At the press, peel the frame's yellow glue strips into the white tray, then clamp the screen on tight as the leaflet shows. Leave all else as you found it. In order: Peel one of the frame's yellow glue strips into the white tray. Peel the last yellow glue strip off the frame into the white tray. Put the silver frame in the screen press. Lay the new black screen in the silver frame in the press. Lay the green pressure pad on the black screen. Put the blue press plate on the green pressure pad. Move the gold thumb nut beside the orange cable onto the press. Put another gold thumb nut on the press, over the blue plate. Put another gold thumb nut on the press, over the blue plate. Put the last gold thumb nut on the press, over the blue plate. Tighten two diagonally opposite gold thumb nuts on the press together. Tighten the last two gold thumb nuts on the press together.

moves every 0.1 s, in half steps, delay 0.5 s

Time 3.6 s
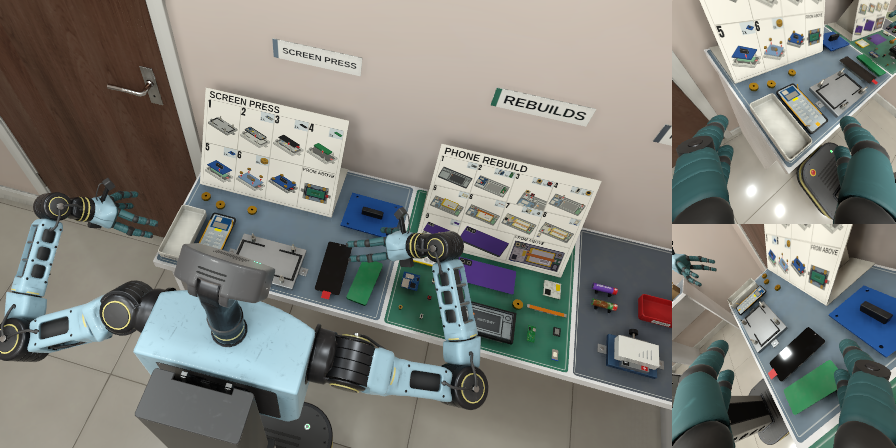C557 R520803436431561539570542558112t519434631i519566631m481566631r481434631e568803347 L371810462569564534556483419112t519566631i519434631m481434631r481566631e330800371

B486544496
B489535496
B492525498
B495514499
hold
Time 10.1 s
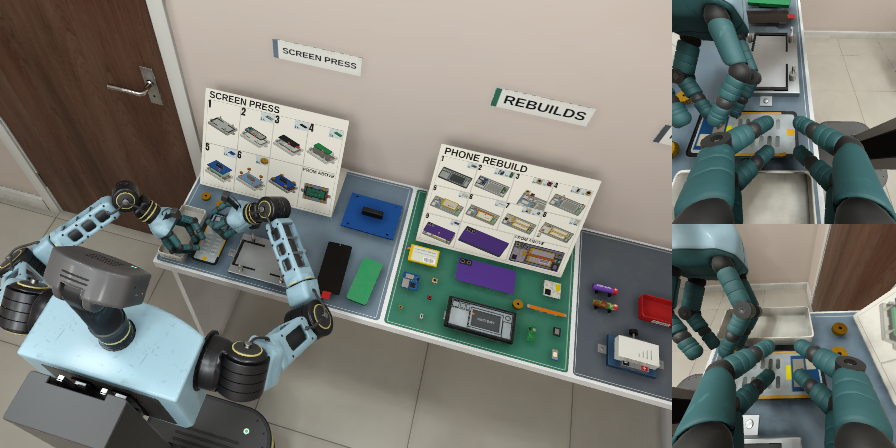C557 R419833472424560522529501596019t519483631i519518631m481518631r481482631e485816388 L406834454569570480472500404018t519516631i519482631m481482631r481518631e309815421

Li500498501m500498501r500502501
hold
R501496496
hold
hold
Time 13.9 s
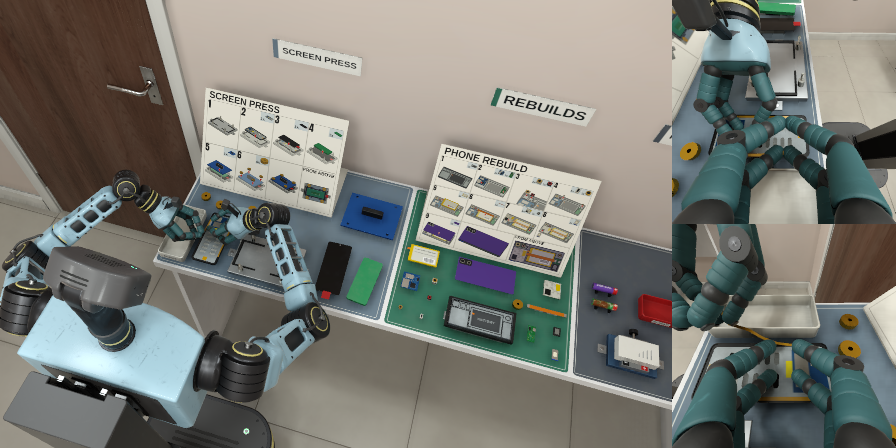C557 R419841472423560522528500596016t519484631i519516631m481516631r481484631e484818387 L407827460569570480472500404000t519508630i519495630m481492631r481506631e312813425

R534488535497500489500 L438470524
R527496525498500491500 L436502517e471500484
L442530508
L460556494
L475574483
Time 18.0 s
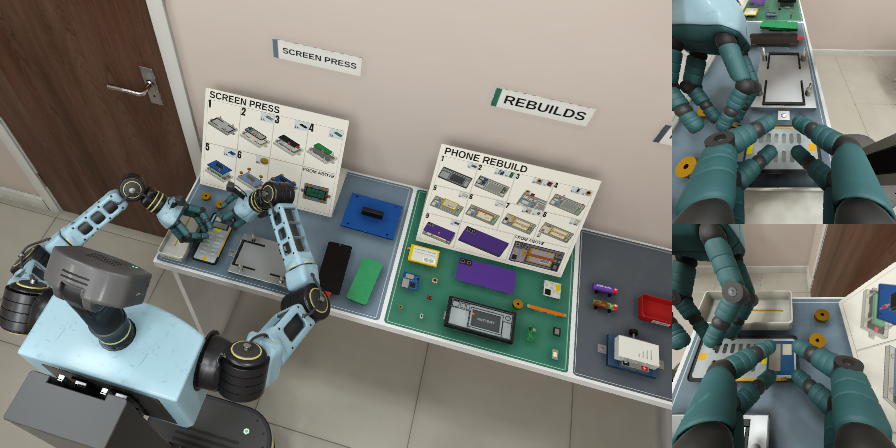C557 R426834479431570520527500596016t519484631i519516631m481516631r481484631e483808395 L412832462576561477472500404015t519516631i519484631m481484631r481516631e316817424

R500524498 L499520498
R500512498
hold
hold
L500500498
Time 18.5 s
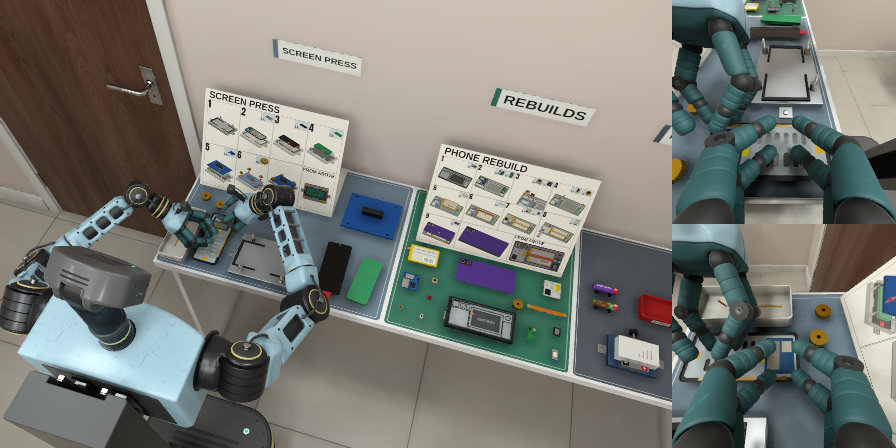C557 R426838479431570520528500596016t519484631i519516631m481516631r481484631e483809394 L414839462577560477472499404015t519516631i519484631m481484631r481516631e317819422

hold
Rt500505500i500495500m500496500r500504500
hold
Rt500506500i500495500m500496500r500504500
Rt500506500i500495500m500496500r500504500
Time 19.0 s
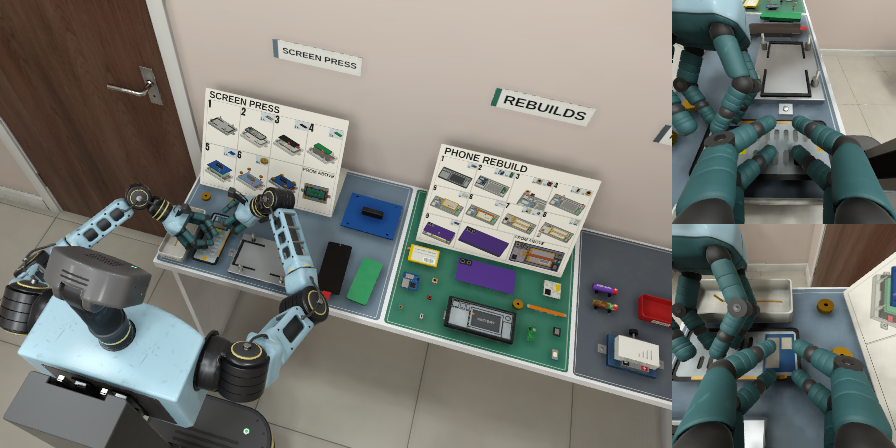C557 R426840479431570520528500596016t519484631i519516631m481516631r481484631e483810394 L414841462577560478472500404015t519516631i519484631m481484631r481516631e317819422

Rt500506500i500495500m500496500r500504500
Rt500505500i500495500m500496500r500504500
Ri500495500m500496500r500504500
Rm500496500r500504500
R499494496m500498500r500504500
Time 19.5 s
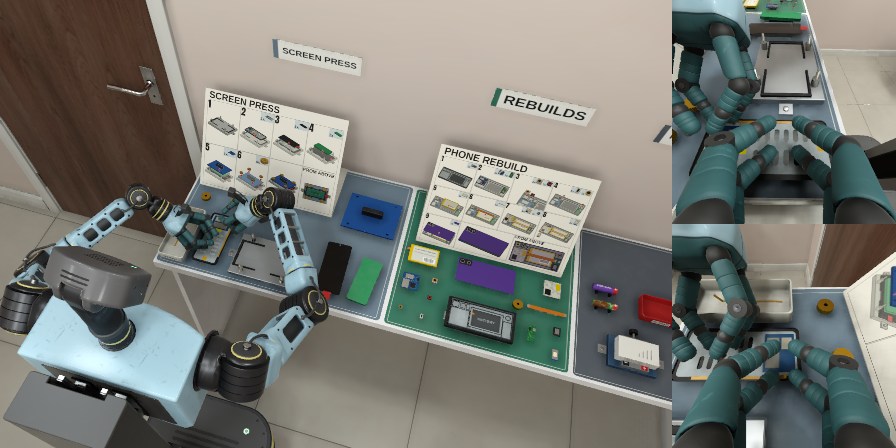C557 R426840479431570520528500596006t519490631i519511631m481512631r481487631e483810394 L414841462577560478472500404015t519516631i519484631m481484631r481516631e317819422

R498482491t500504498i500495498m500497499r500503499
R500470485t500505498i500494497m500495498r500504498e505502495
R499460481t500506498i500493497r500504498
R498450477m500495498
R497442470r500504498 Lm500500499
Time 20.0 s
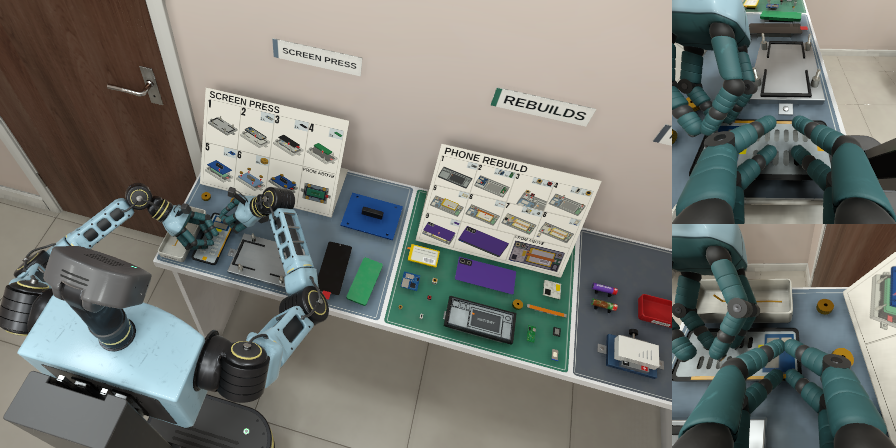C557 R426840479431570520528500596000t519494632i519507632m481508631r481492631e483810394 L414841462577560478472500404015t519516631i519484631m481484631r481516631e317819422

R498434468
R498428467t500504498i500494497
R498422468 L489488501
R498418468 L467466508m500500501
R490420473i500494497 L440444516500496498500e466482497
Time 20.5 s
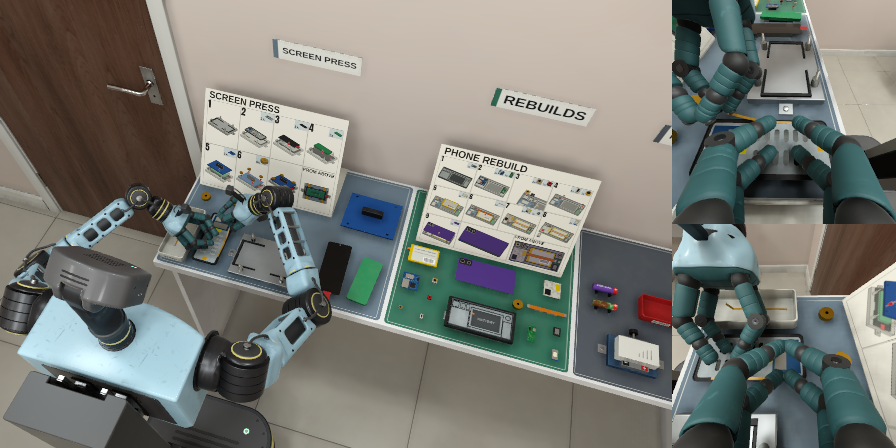C557 R426833476431570521528500596000t519495632i519507632m481507631r481493631e484810393 L414841462577560478472500404015t519516631i519484631m481484631r481516631e317819422

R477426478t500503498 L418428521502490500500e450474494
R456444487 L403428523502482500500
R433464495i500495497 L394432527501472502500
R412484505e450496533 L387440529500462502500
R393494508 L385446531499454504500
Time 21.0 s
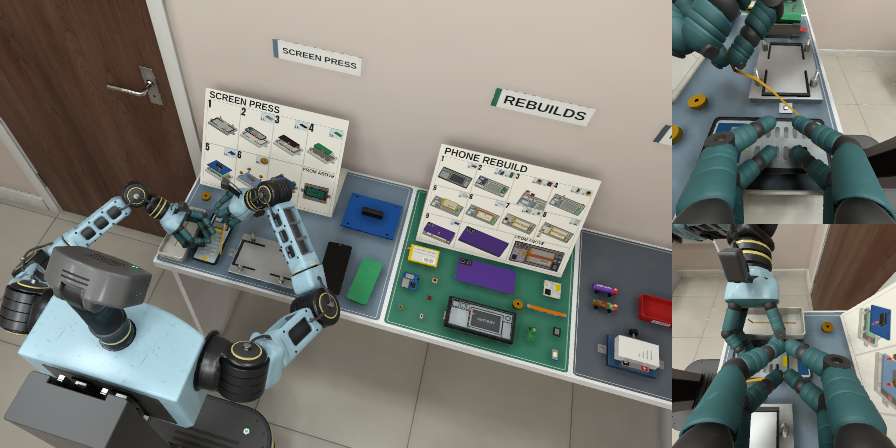C557 R426818470431570521529500596000t519495632i519507632m481507631r481493631e489808392 L411838463577560478473499404015t519516631i519484631m481484631r481516631e316819422

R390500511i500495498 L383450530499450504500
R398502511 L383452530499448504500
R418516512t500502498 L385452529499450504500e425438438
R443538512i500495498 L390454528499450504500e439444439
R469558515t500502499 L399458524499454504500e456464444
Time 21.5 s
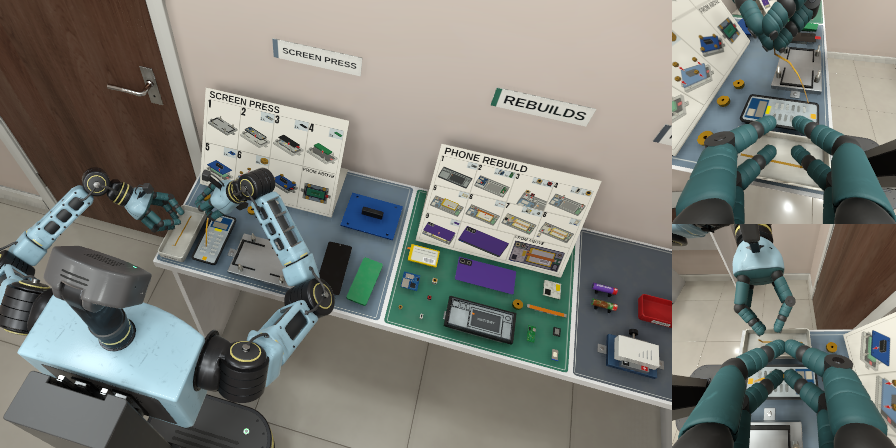C557 R414809469431570520528500596000t519495631i519508631m481507631r481493631e486804396 L390824469579561493491500400015t519516631i519484631m481484631r481516631e301812417

R490574516 L410462523499458504500
R503580519i500496498 L425470518500466502500
R509580523 L443476514500474502500
R511576523 L461484509500482502500
R510572525
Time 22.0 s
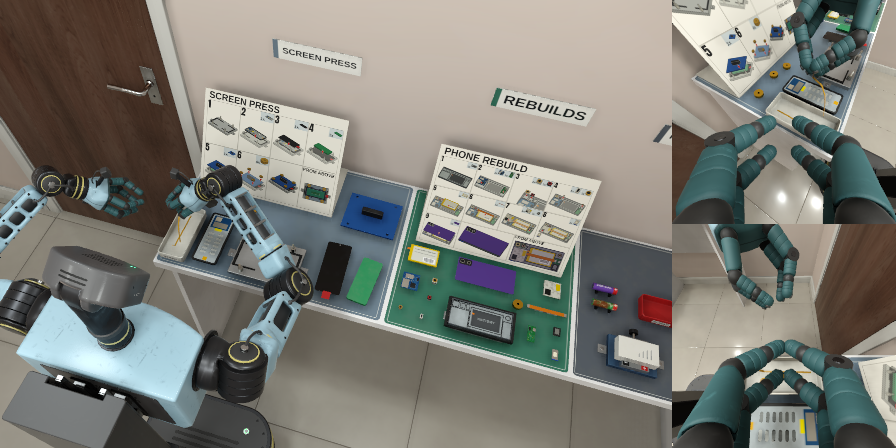C557 R395812472431570520528500596000t519495630i519507631m481507631r481493631e474803403 L365814477575563521528500404015t519516631i519484631m481484631r481516631e284800404

R511566523
R510558519
R507540512
R505522505
hold
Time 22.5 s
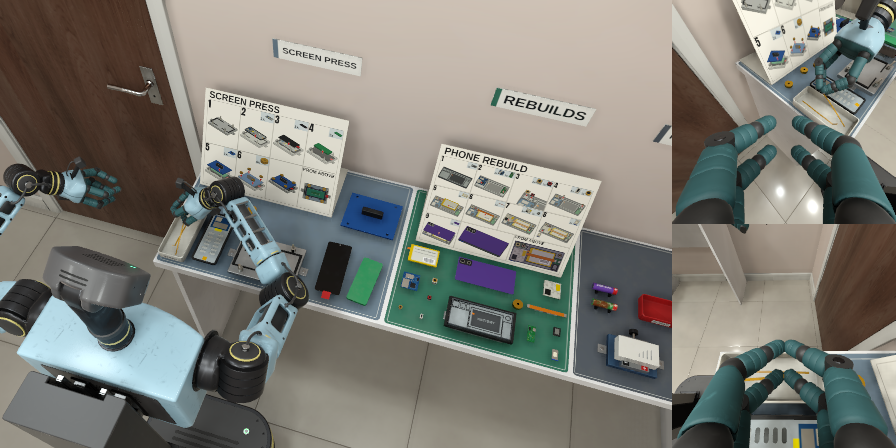C557 R395829477431570520528500596000t519494631i519507631m481507631r481493631e471807401 L351809481568564536547500412015t519516631i519484631m481484631r481516631e280798397

hold
hold
Rt500502499i500497499
Rt500494500i500505500m500504500r500497500
Rt500479501i500519501m500517501r500484501
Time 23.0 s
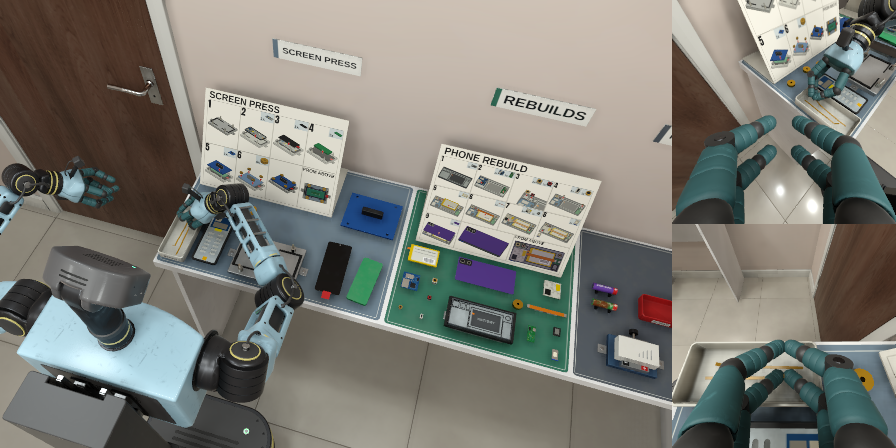C557 R396839481431570520528500596000t519495631i519507631m481507631r481493631e468809401 L351808481567564537548500412015t519516631i519484631m481484631r481516631e280799397

Rt500473501i500527501m500525501r500476501
Rt500476500i500524500m500523500r500478500
Rt500487499
Ri500506499r500493499
Rt500499500
hold
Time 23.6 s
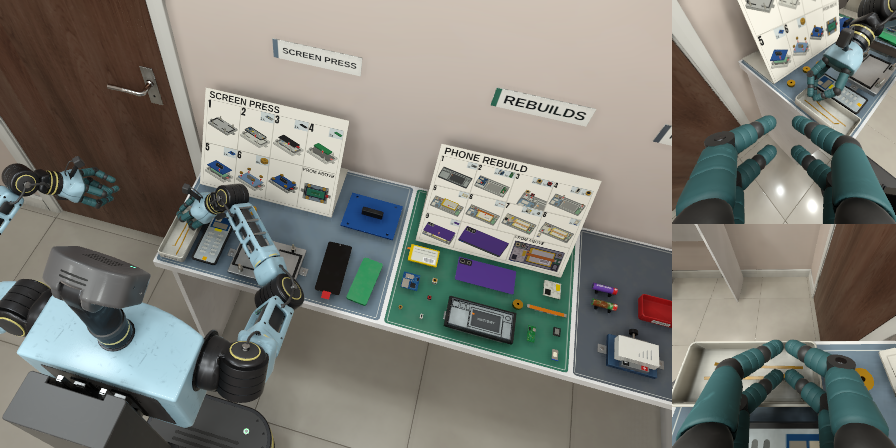C557 R396839481431570520528500596007t519488631i519512631m481510631r481489631e468809401 L351809481567564537548500412015t519516631i519484631m481484631r481516631e280799397

Rt500501500i500499500
R500494498
R500472498
R501448496500502500500t500501500i500499500e501490504
R508428492500514500500i500499500
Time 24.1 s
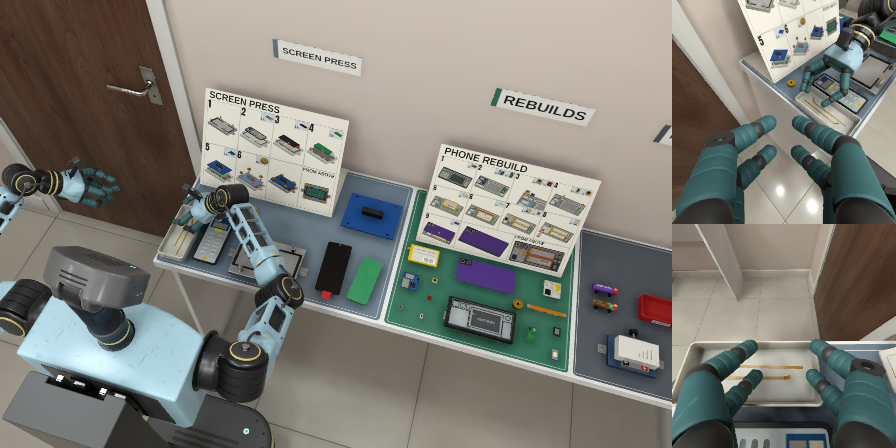C557 R396839481431570520528500596054t519465631i519535631m481533631r481467631e468809401 L351808481567564537548500412015t519516631i519484631m481484631r481516631e280799397

R516426487500526500500
R523444481500544500500
R531466477501556502500
R536486472501570502500
R539494469501578502500e534538457
R539498467501584502500e516540461
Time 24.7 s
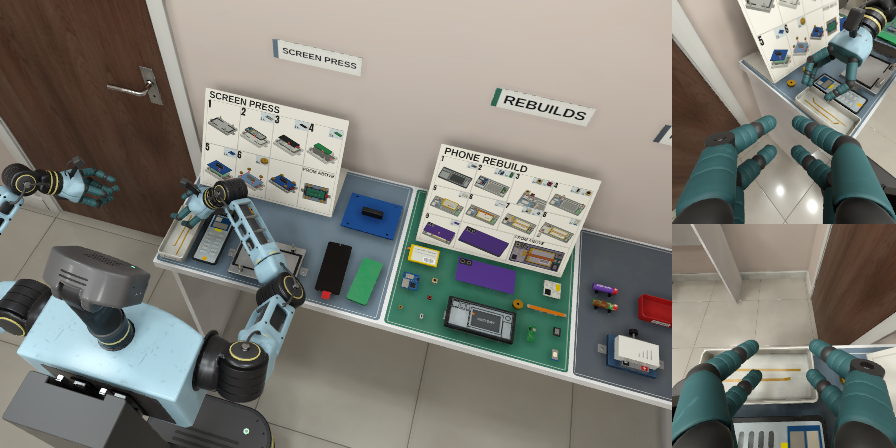C557 R397830480432570523532500595051t519466631i519534631m481533631r481467631e469808401 L351809481567564537548500412015t519516631i519484631m481484631r481516631e280799397

R539500469501586502500e498538468
R538508472501588502500e485532478
R535516474501588502500e485514494
R531526477500588500500e498474524
R526534480500584500500e508434551
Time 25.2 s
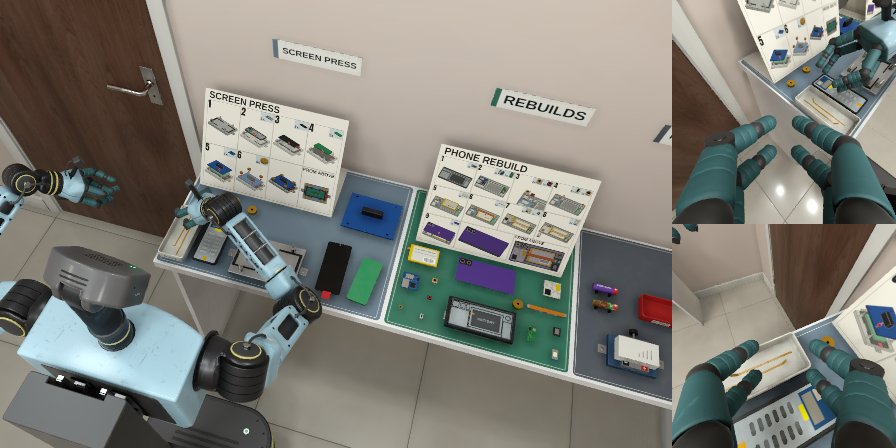C557 R404825476449569551571500571051t519467631i519534631m481533631r481467631e479812395 L351808481567564537548500412015t519516631i519484631m481484631r481516631e280799397

R525536484500576498500e503420561
R524532487502568500500e489432553
R519524488500554500500e480454538
R515516489500540500500e477474525
R508510492500524500500e484486515
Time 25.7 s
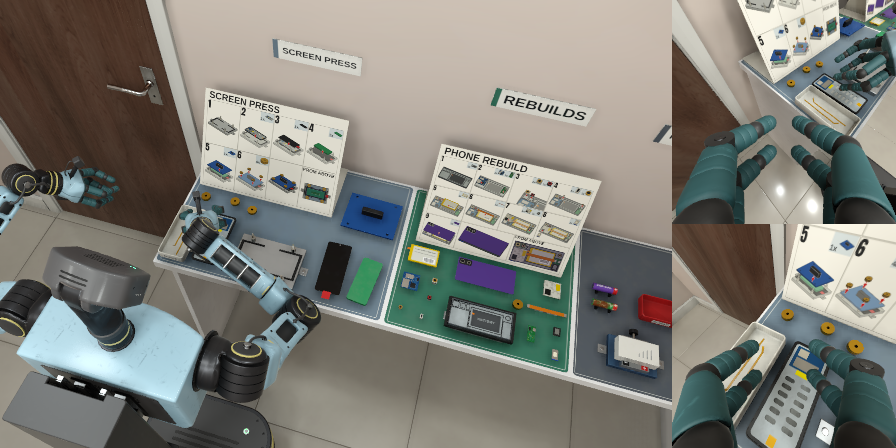C557 R412828471488569572599500516051t519467631i519534631m481533631r481467631e478817391 L351808481567564537548500412015t519516631i519484631m481484631r481516631e280799397

hold
hold
hold
hold
Rt500488500i500512500m500512500r500488500
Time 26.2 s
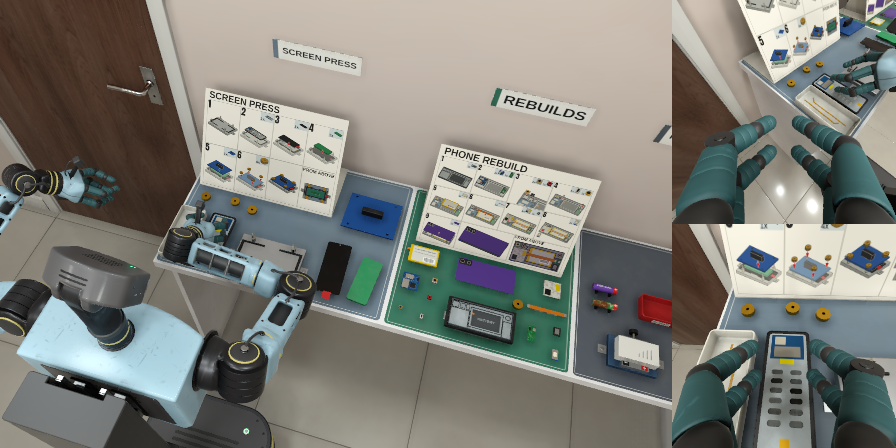C557 R417834469519568571597500474051t519467631i519534631m481533631r481467631e477805400 L351809481567564537548500412015t519516631i519484631m481484631r481516631e280799397

Rt500485500i500515500m500515500r500485500
Ri500513500
hold
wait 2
R505506497
R511520497498500500500e510490502
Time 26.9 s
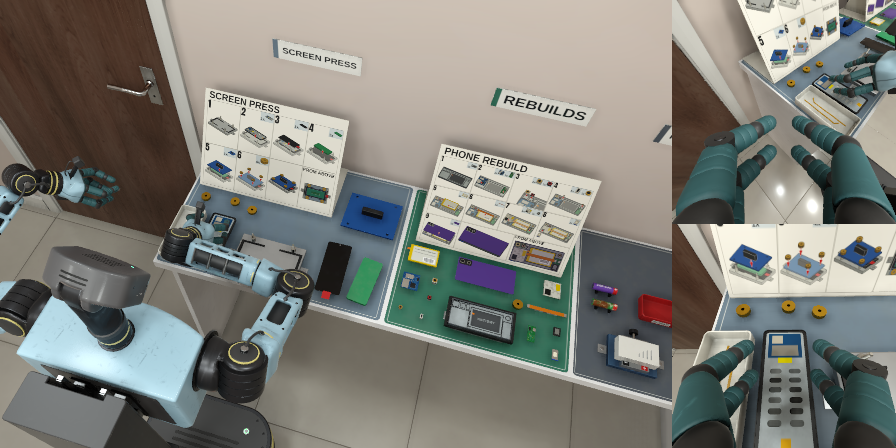C557 R417834469521568570596500471067t519458631i519541631m481541631r481460631e476804401 L351808481567564537548500412015t519516631i519484631m481484631r481516631e280799397

R512530495e512486503
R507534496e507484506
R501532496e501488504
R499530498e497492505
R500524498e497494503
R500516498
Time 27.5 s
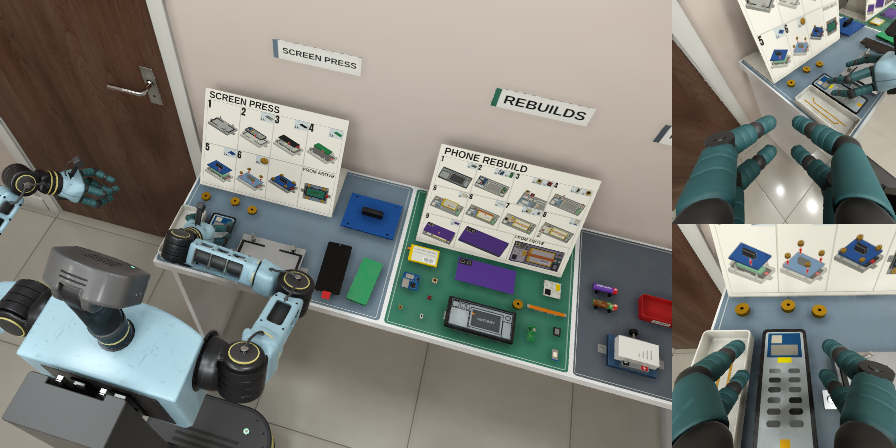C557 R417835469521568570596500471080t519452631i519547631m481548631r481452631e476804401 L351809481567564537548500412015t519516631i519484631m481484631r481516631e280799397

hold
hold
hold
Rt500505500i500495500m500495500r500506500
hold
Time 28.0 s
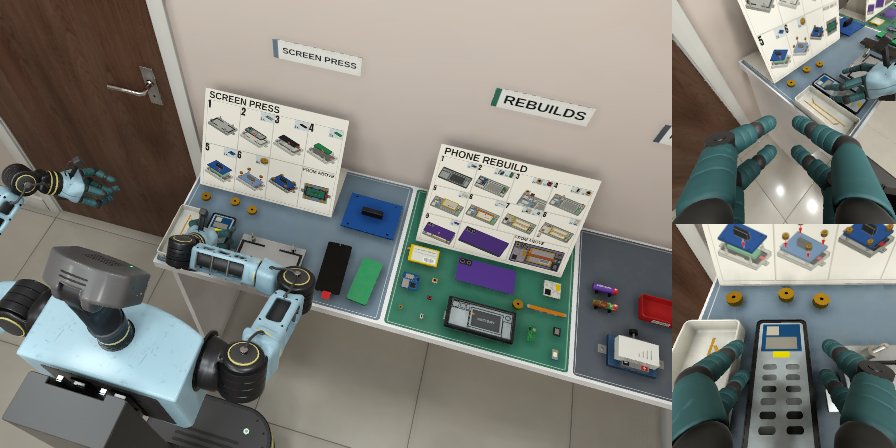C557 R418842469521568570596500471080t519452631i519548631m481548631r481452631e477801402 L351808481567564537548500412015t519516631i519484631m481484631r481516631e280799397

Rt500505500m500495500
Rt500501500i500499500m500498500r500502500
Rt500504500i500494500m500493500r500507500
Rt500507500i500489500m500488500r500512500
Rt500508500i500486500m500485500r500515500
Rt500499500i500502500m500497500r500502500
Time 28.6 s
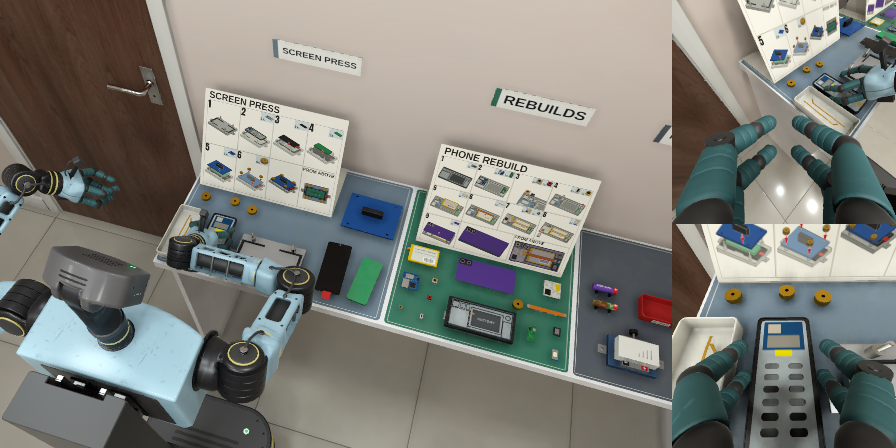C557 R418843469521569570596500471072t519456631i519544631m481545631r481456631e477801402 L351809481567564537548500412015t519516631i519484631m481484631r481516631e280799397

Ri500506500
Rt500496500r500502500
R500494498m500496500r500504500e500486508
R500472498
R502446499m500495500r500505500
R505420495500494500500
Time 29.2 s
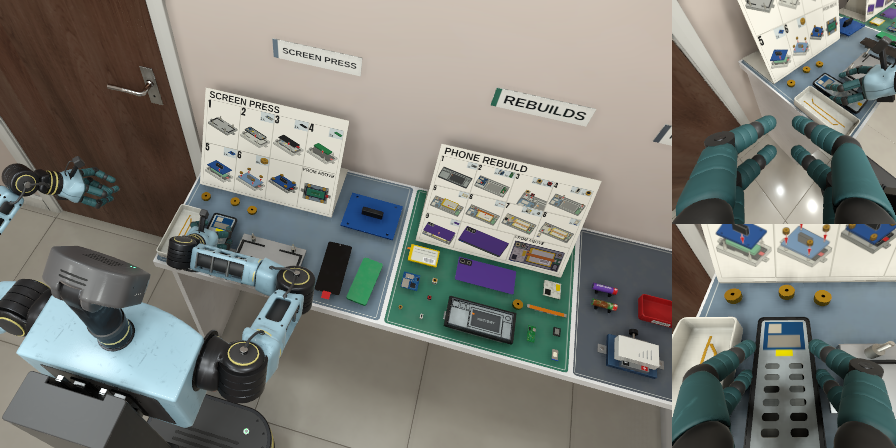C557 R418843469521569570596500471054t519463631i519533631m481543631r481457631e477801402 L351809481567564537548500412015t519516631i519484631m481484631r481516631e280799397

R515408491500484500500m500494500r500506500
R529420485500468500500
R544442480500450500500m500493500r500507500
R556468473500436500500
R566484469500424500500
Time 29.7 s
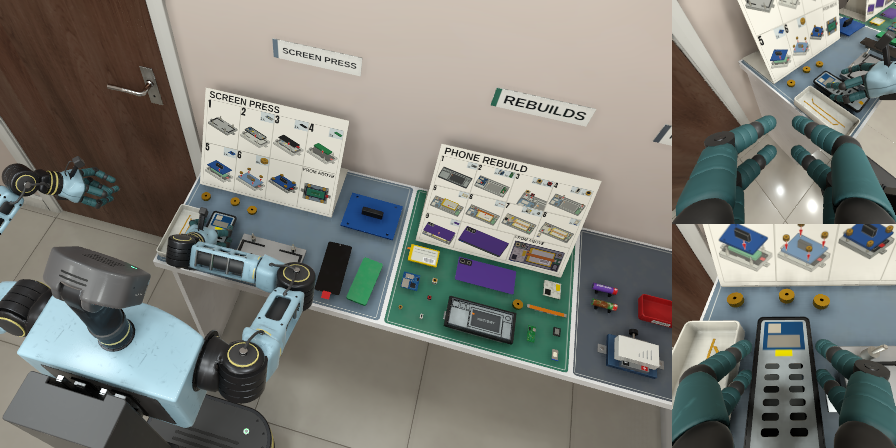C557 R418840469521569570596500471065t519459631i519541631m481544631r481456631e478798403 L351809481567564537548500412015t519516631i519484631m481484631r481516631e280799397

R568494466500418500500m500492500r500508500
R571498464500414500500
R571498462500414500500
R573498463500414502500m500491499r500509500
R575496465500416502500
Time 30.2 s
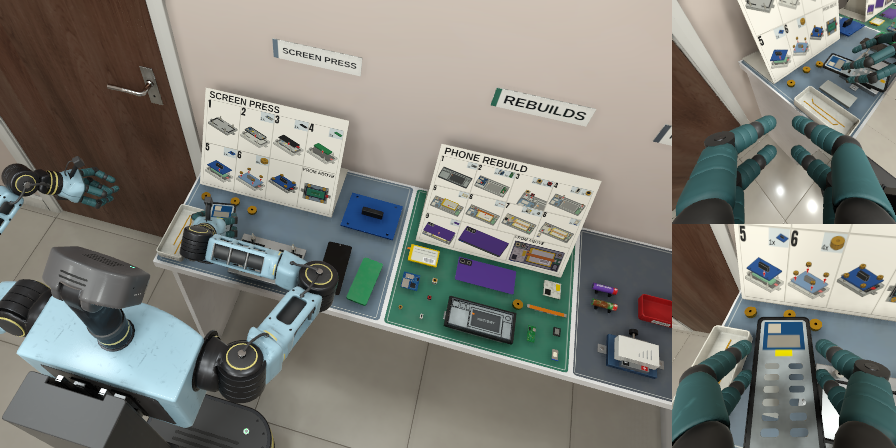C557 R423826466503569573600500496066t519459631i519541631m481543631r481457631e493791398 L351809481567564537548500412015t519516631i519484631m481484631r481516631e280799397

R574494469501416504500r500510500
R569494472501422504500m500490500
R562496474501426504500m500490500
R551508476501436502500r500511500
R542524480501448502500
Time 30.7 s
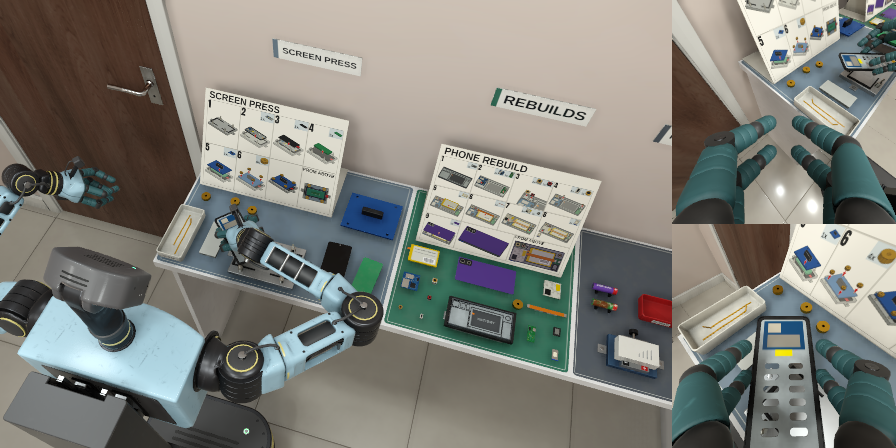C557 R437826458462570560584499554066t519459631i519541631m481543631r481457631e515783375 L351808481567564537548500412015t519516631i519484631m481484631r481516631e280799397

R527536484500466502500m500489500
R515540489500482502500r500512500
R506530493500492500500m500488500
hold
hold
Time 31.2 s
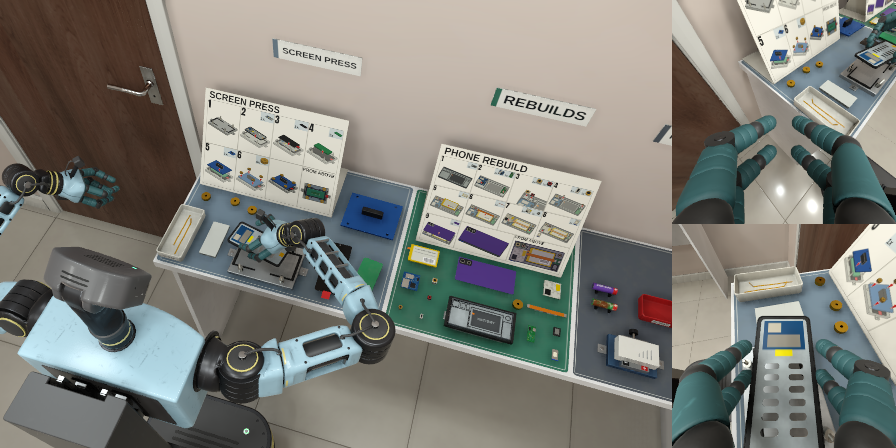C557 R450825452435569531543500590066t519459631i519541631m481543631r481457631e519782366 L351808481567564537548500412015t519516631i519484631m481484631r481516631e280799397

Rm500487500r500513499
hold
hold
R499510498m500486499
R499524498500500498500r500513499
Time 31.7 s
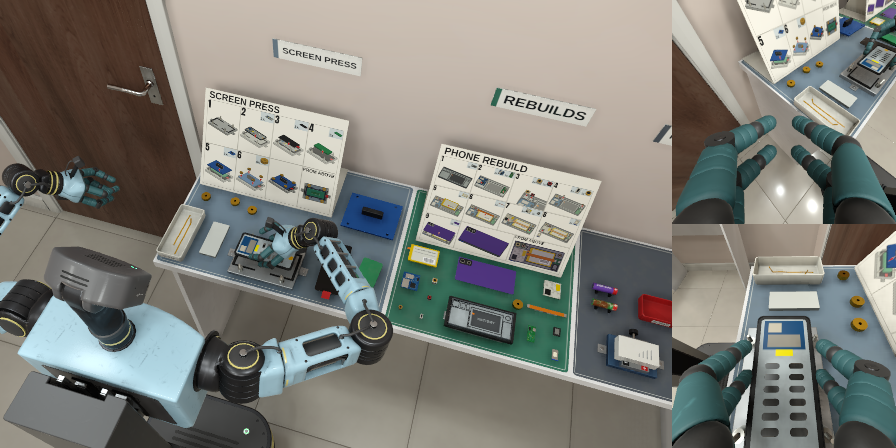C557 R453832450430569521528500596066t519459631i519541631m481543631r481457631e518785367 L351808481567564537548500412015t519516631i519484631m481484631r481516631e280799397

R499534496499500496500r500514499
R499536496m500485499
R499534496499500496500
R499528496
R499518496m500485499
Rm500484499r500515499
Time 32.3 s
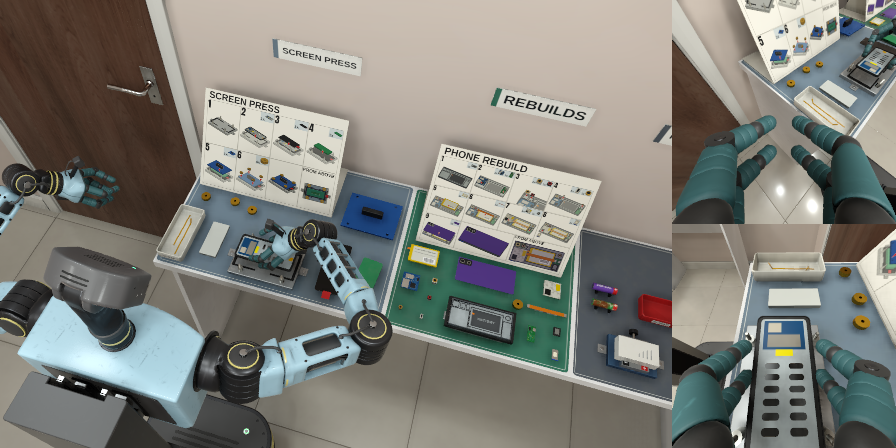C557 R453834450431569521528500596066t519459631i519541631m481543631r481458631e518786367 L351808481567564537548500412015t519516631i519484631m481484631r481516631e280799397

hold
hold
hold
Rt500488500i500512500m500496501r500503501
Rm500498501r500501501
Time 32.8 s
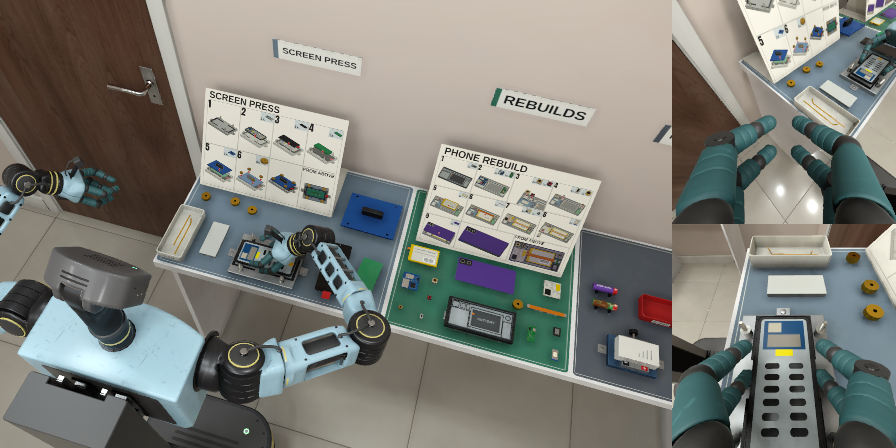C557 R453840450432571520528500596066t519459631i519541631m481543631r481458631e517788368 L351808481567564537548500412015t519516631i519484631m481484631r481516631e280799397

Rm500500502r500499502
Rm500502501r500498501
Rm500503501r500496501
Rm500504500r500495500
R499502498m500507499r500494499
R500504498r500494499
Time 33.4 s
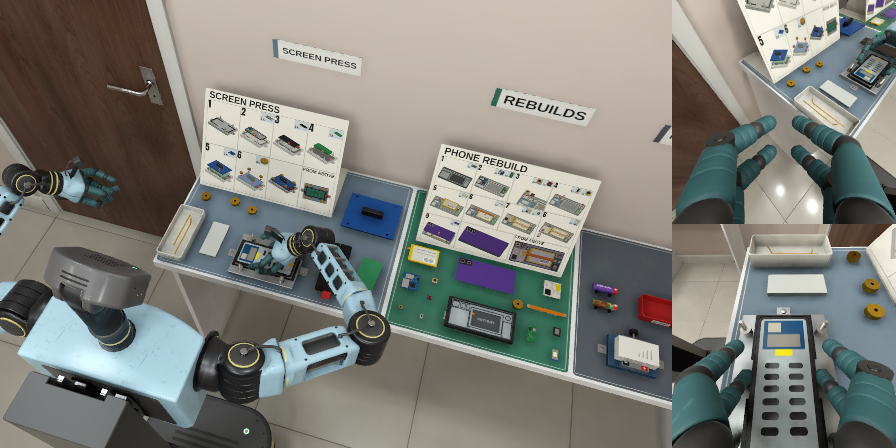C557 R453841450432571520528500596085t519449631i519550632m481543632r481456632e517788368 L351808481567564537548500412015t519516631i519484631m481484631r481516631e280799397

R500504498m500505499r500494499
R500504498m500503499r500494499
Rr500494498
hold
Rr500496499
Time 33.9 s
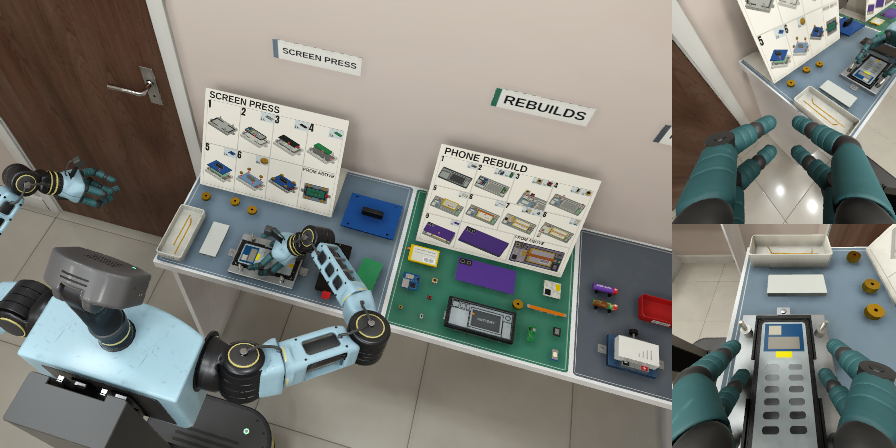C557 R453841450432571520528500596089t519447631i519553631m481549632r481452632e517788368 L351808481567564537548500412015t519516631i519484631m481484631r481516631e280799397

hold
R500496498t500505500i500496500m500495500r500505500
R500474498r500506501
R500448498t500501500i500499500m500499500r500503501e507474496
R509422496500506500500t500503500i500494500m500494500r500508501
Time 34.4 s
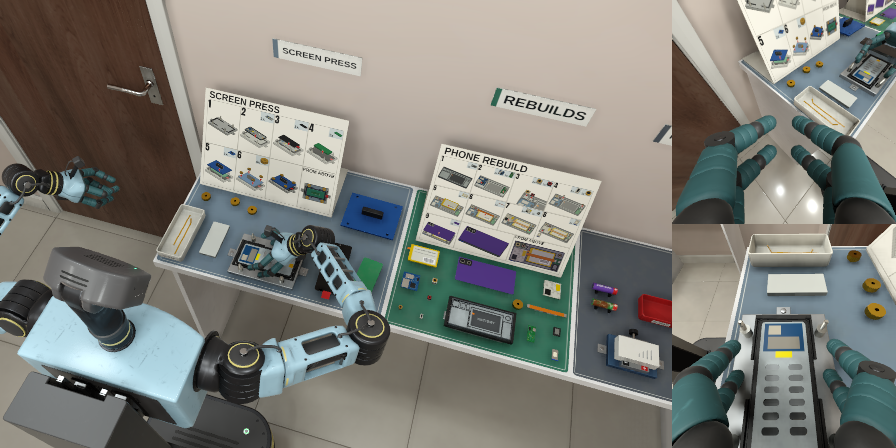C557 R453841450432571520528500596089t519447631i519553631m481553631r481446631e517788368 L351808481567564537548500412015t519516631i519484631m481484631r481516631e280799397

R519414497500516500500t500507500i500488500m500488500r500513500
R539430493500532500500t500502500i500498500m500498500r500502500
R558454492500548500500t500499500m500502500
R577476489502566500500
R592488488501578502500
R600494488501584502500
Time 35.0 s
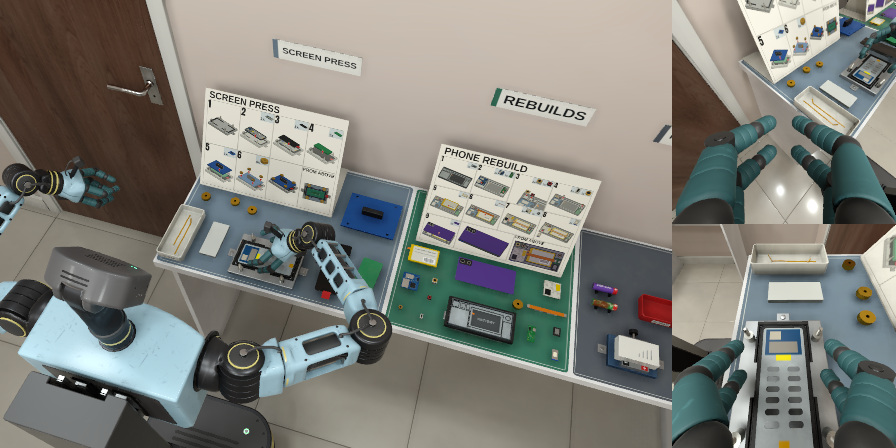C557 R453836450432571521528499596083t519451631i519550631m481550631r481449631e518785367 L351808481567564537548500412015t519516631i519484631m481484631r481516631e280799397

R602496487501586502500i500501500
R602498487502588500500
R600502486502590500500
R596514487502588500500
R585526489502586500500
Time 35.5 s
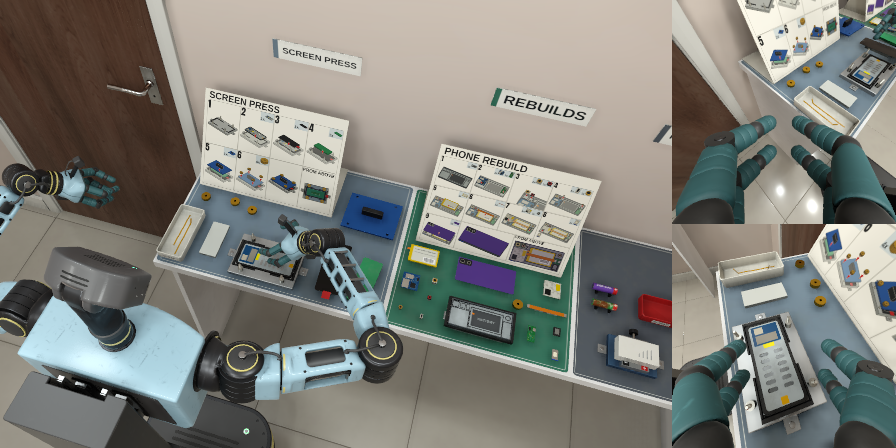C557 R466825449445571544562499579078t519453631i519547631m481547631r481453631e522779353 L351808481567564537548500412015t519516631i519484631m481484631r481516631e280799397

R572538491502578500500
R557544494502570500500
R543540494502556500500
R532534496502542499500
R517520496500526498500
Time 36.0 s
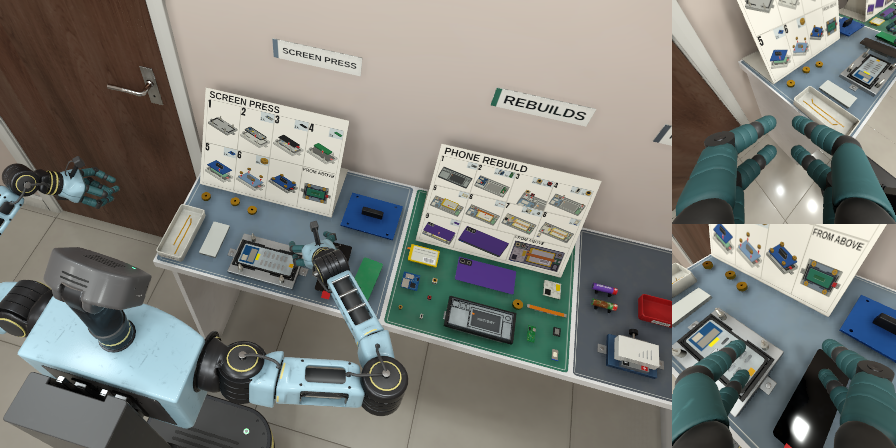C557 R488825447481570569596499527079t519452631i519548631m481547631r481452631e523776337 L351808481567564537548500412015t519516631i519484631m481484631r481516631e280799397

R509510496
hold
hold
hold
hold
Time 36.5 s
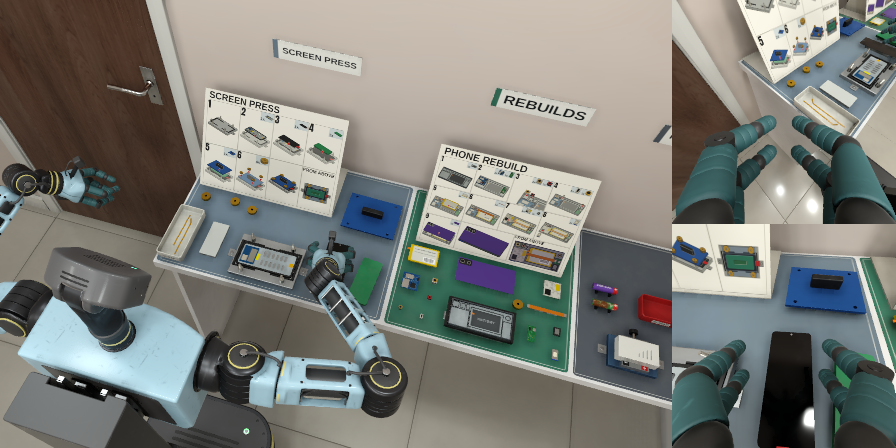C557 R501833446514569571598500480079t519452631i519548631m481548631r481452631e523778338 L351808481567564537548500412015t519516631i519484631m481484631r481516631e280799397

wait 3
Re499512498 Le500498500
hold
Re495526495
hold
R500500498e496530491
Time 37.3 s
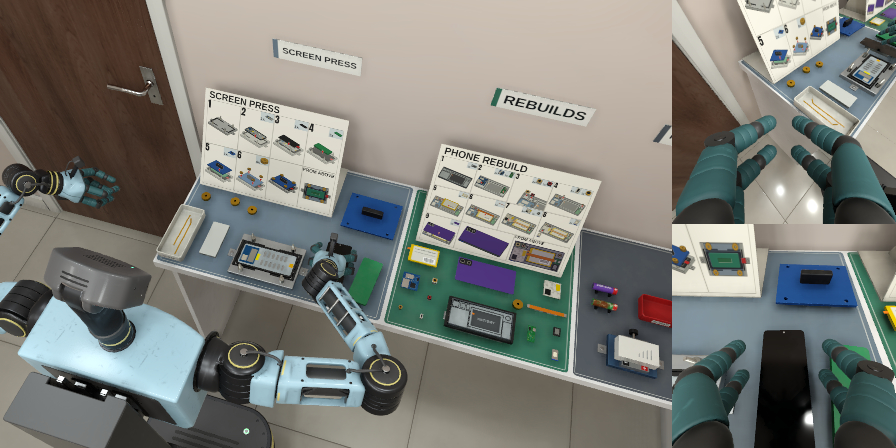C557 R502835446519569570597499475079t519452631i519548631m481548631r481452631e523778339 L351808481567564537548500412015t519516631i519484631m481484631r481516631e280799397

Re494534492
Re492540492
Re490544491
Re486554490
R500498498e478570488
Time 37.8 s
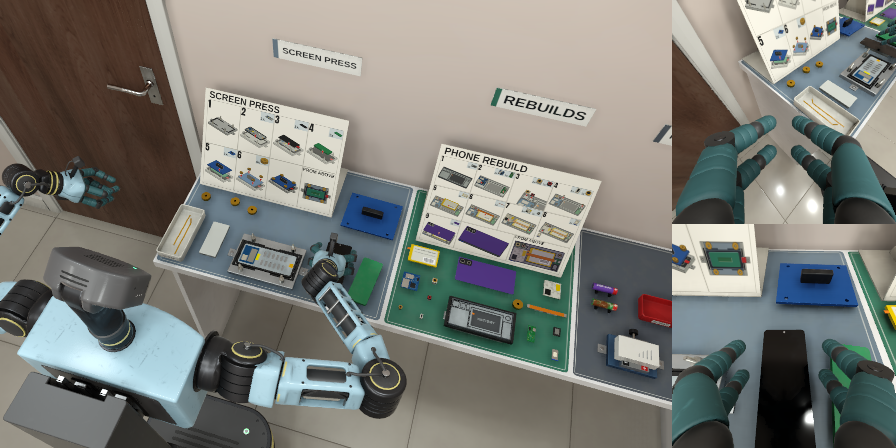C557 R502835446519570569597499475079t519452631i519548631m481548631r481452631e522782339 L351808481567564537548500412015t519516631i519484631m481484631r481516631e280799397

Re470584488
Re462592488
R503500497e467572492
hold
hold
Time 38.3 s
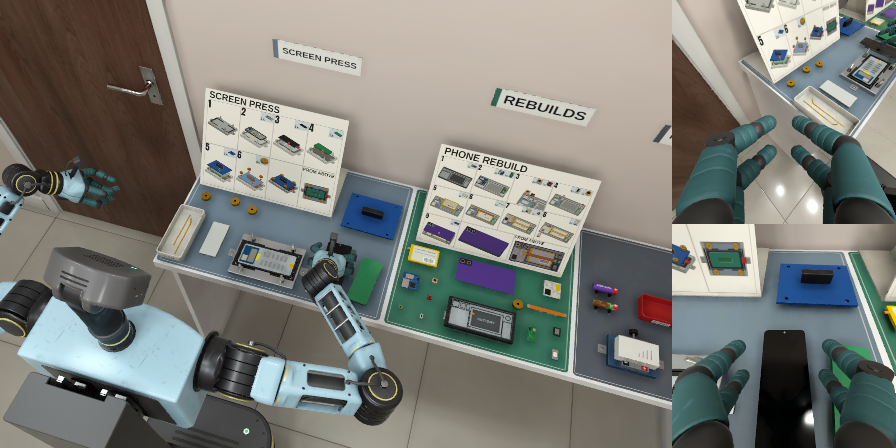C557 R502835446518570570597499475079t519452631i519548631m481548631r481452631e521789337 L351808481567564537548500412015t519516631i519484631m481484631r481516631e280799397

hold
hold
R499512498
R499526498
R500536498
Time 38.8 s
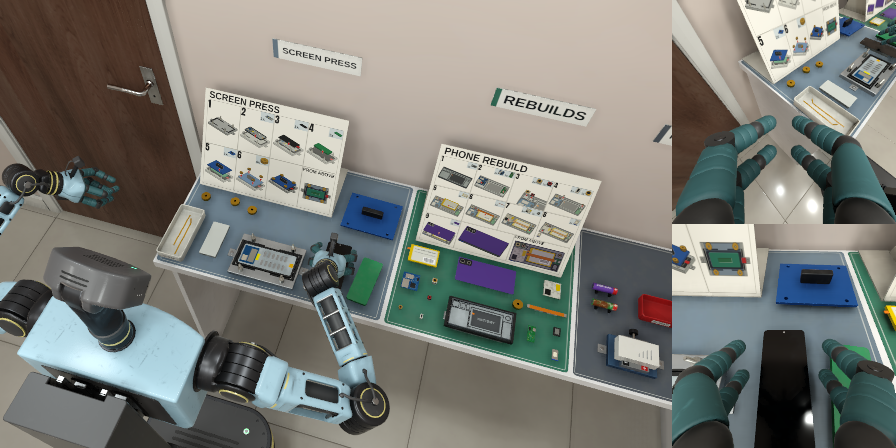C557 R502835446518569570597500475079t519452631i519548631m481548631r481452631e515804335 L351808481567564537548500412015t519516631i519484631m481484631r481516631e280799397

R500538500
R500538498
R499534498500500502500
R499524498
hold
hold
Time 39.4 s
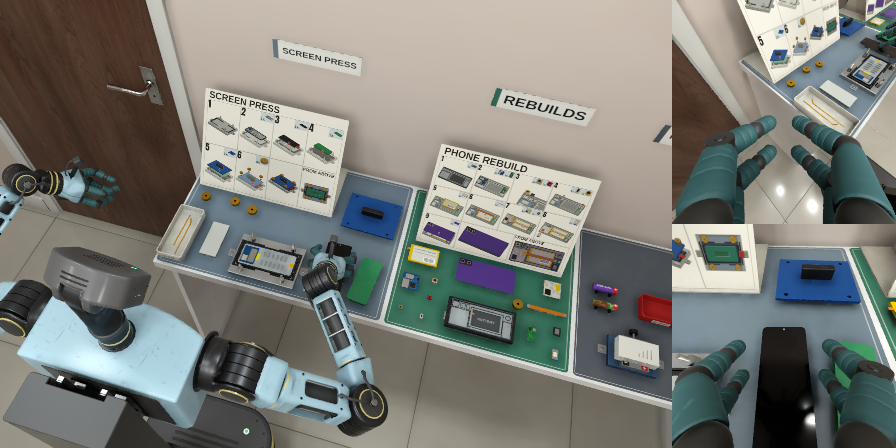C557 R502838446519569570597499475079t519452631i519548631m481548631r481452631e514806334 L351808481567564537548500412015t519516631i519484631m481484631r481516631e280799397

hold
R500498498t500502500i500498500m500497500r500502500
R500496498t500506500i500492500m500491500r500508500
Rt500509500i500486500m500485500r500514500
Rt500510500i500485500m500485500r500515500
